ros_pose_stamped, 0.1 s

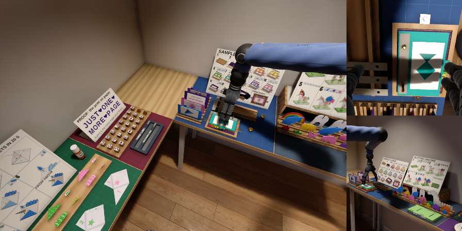R 827 -253 860, 0 -1 -100, -94 35 0, 143, tips 0 -84 179, 15 81 180, -15 81 180. Base. Camera 136 1 1587, 65 6 -75, 9 -100 0
pose: {position: {x: 0.8269, y: -0.2532, z: 0.8604}, orientation: {x: 0.570, y: -0.822, z: 0.003, w: 0.003}}
gripper: {position: 0.1429}
thumb: {thumb_x: 0.0000, thumb_y: -0.0843, thumb_z: 0.1786}
index: {index_x: 0.0152, index_y: 0.0812, index_z: 0.1800}
middle: {middle_x: -0.0152, middle_y: 0.0810, middle_z: 0.1798}
base: {forward: 0.0000, left: 0.0000, turn_left: 0.000}

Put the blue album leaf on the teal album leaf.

pose: {position: {x: 0.8270, y: -0.2532, z: 0.8602}, orientation: {x: 0.570, y: -0.822, z: 0.003, w: 0.003}}
gripper: {position: 0.1523}
thumb: {thumb_x: 0.0000, thumb_y: -0.0923, thumb_z: 0.1763}
index: {index_x: 0.0152, index_y: 0.0907, index_z: 0.1784}
middle: {middle_x: -0.0152, middle_y: 0.0906, middle_z: 0.1781}
base: {forward: 0.0001, left: 0.0000, turn_left: 0.000}
